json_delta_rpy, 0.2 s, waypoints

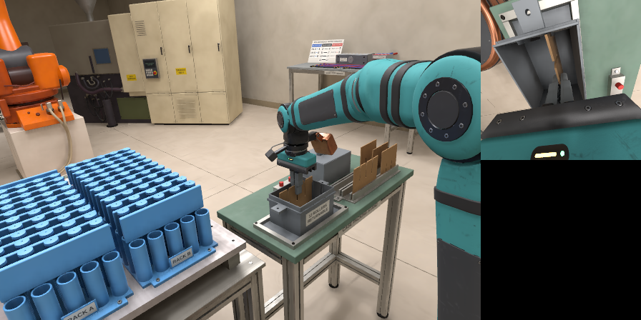R 475 -480 67, 0 0 -100, 92 -39 0, 4. Camera 211 358 536, 43 -82 -38, -90 -44 -8

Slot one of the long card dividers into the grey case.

{"arm": {"position": {"x": 0.0, "y": -0.5, "z": -0.5}, "rotation": {"roll": 0.1, "pitch": -0.1, "yaw": 0.0}, "grip": 0.18}}
